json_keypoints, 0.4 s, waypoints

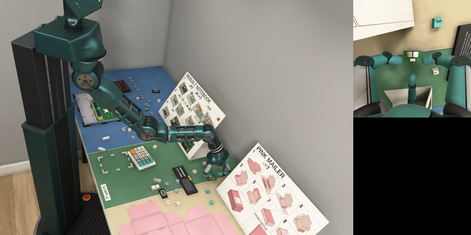R 637 152 33, 0 0 -100, -100 -5 0, 46, tips 0 -31 136, 27 16 137, -27 16 136. Base. Camera 624 -930 1139, -15 78 -61, 95 29 14
{"arm": {"points": [637.4, 152.9, 153.0, 670.4, 154.1, 33.0, 604.6, 150.6, 33.0], "thumb": [0.0, -31.4, 136.3], "index": [27.1, 15.7, 136.6], "middle": [-26.9, 15.5, 136.3]}, "base": [0.0, 0.0, 0.000]}

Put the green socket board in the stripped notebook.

{"arm": {"points": [636.9, 152.3, 119.6, 669.3, 154.8, -0.5, 603.6, 150.9, -0.3], "thumb": [0.0, -30.5, 137.0], "index": [27.4, 15.7, 136.6], "middle": [-27.2, 15.6, 137.0]}}
